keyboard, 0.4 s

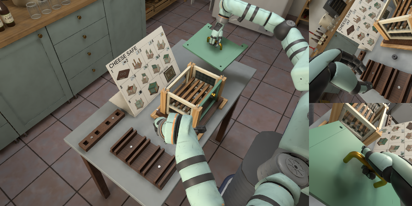R 335 713 1039, 23 96 15, -76 27 -60, 0, tips 46 84 65, 18 47 75, 4 44 68. L 26 639 404, 0 100 0, 46 -1 -89, 26, tips 13 -20 105, 20 -59 106, 5 -58 106. Base. Camera 917, 0 76 65, 100 0 0

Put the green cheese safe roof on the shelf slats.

R> a36 r50 s63 k5 e17 j4 index 0 -3 -5 middle 0 -1 -4 L> x1
